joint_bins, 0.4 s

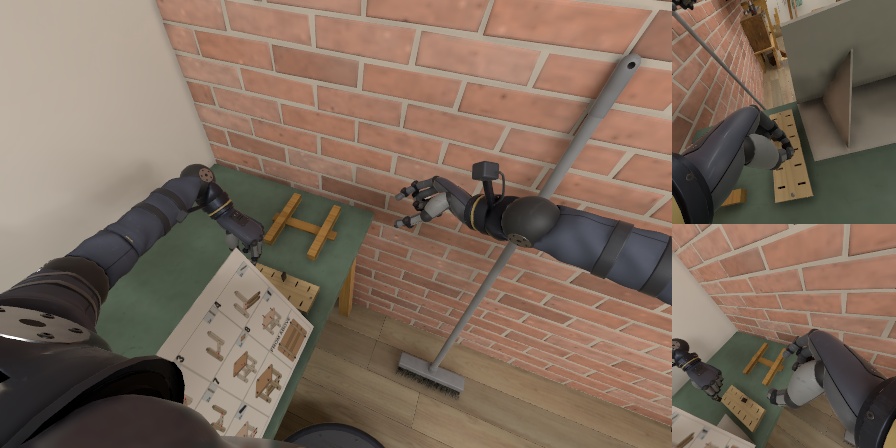R joints 79 34 -100 99 59 -18 90, 540 61 315, -21 77 -60, 97 23 -6, 37, tips 15 11 124, 16 82 126, 6 43 74, -10 40 66, -21 39 60. L joints 21 47 -22 67 91 -95 -80, 410 375 117, -33 -6 -94, -15 99 -2, 0, tips 15 -40 124, 16 -56 125, 7 -45 63, -10 -43 56, -22 -41 51. Torso joints 805. Base. Head 22 51. Camera 121 28 770, 58 23 -78, 37 -93 0

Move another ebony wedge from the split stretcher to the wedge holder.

128 128 128 128 128 128 128 98 128 128 128 128 128 128 128 128 128 128 128 128 128 128 128 117 123 127 120 120 146 86 0 128 128 128 128 128 128 128 128 128 128 128 128 128 128 128 128 128 128 128 128 128
